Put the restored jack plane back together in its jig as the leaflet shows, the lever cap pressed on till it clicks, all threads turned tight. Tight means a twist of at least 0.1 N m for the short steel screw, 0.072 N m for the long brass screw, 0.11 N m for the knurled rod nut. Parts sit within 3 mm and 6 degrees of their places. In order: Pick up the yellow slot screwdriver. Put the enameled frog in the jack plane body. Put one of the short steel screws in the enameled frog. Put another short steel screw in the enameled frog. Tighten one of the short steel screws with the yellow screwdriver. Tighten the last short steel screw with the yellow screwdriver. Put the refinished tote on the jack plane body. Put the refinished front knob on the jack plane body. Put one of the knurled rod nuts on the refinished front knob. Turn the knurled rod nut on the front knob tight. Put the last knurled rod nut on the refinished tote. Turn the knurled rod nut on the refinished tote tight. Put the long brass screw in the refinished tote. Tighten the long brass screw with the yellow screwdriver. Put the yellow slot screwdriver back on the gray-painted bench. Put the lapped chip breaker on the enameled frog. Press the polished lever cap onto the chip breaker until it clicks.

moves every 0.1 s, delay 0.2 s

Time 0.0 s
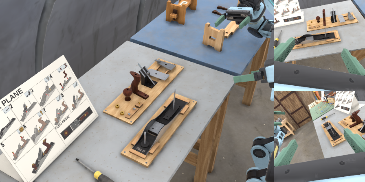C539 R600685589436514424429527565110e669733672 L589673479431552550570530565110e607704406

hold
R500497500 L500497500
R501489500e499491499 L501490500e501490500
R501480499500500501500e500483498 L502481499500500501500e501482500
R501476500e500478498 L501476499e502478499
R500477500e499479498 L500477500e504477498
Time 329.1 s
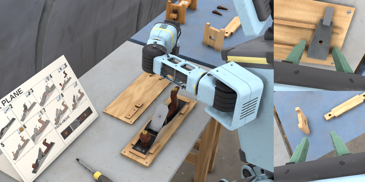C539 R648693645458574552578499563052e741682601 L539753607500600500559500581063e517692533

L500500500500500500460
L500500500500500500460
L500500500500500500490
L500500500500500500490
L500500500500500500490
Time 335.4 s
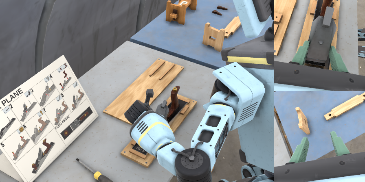C539 R648693645458574552578499563052e741683601 L520741498537571560585501447046e539695399

hold
L502503503
L501502502
L500500500
L499499499
L499498499
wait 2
L500500500500500500500
hold
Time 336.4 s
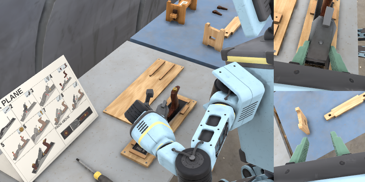C539 R648693645458574552578499563052e741683601 L520741498537571560585501447046e539695399

hold
hold
L500500499500500500517
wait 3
L499498499
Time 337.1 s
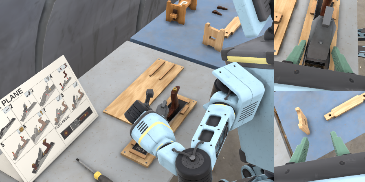C539 R648693645458574552578499563052e741683601 L520741498537571560585501447063e540695399

L496493494500500499500
L493487489
L490480485
L488472483
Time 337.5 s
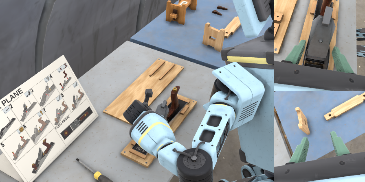C539 R648693645458574552578499563052e741683601 L519739496537571560585500447063e540695399

L488465483e505499498
L490462485e503501499
L491463487500501500500e499498500
L493469489e497497501
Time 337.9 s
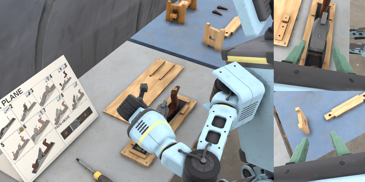C539 R648693645458574552578499563052e741682601 L515725488537570561585500448063e544694397

L495478493e497497501
L497488496
L499494498500500500500
hold
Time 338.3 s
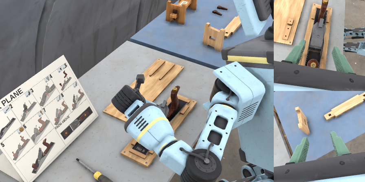C539 R648693645458574552578499563052e741682601 L512713484537570560585501447063e543693397

L500500500
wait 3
L500500501
hold
L500501501
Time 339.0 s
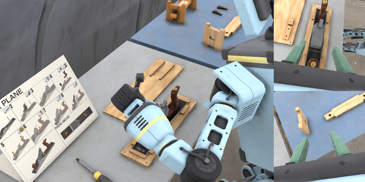C539 R648693645458574552578499563052e741682601 L512713484538570560585500447063e543693397

hold
hold
hold
hold
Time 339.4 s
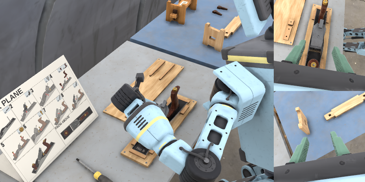C539 R648693645458574552578499563052e741682601 L512713484538570560585500447063e543693397

hold
hold
hold
hold
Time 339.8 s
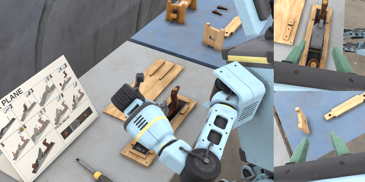C539 R648693645458574552578499563052e741682601 L512713484538570560585500447063e543693397

hold
hold
hold
hold
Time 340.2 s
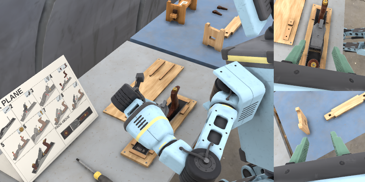C539 R648693645458574552578499563052e741682601 L512713484538570560585500447063e543693397

done
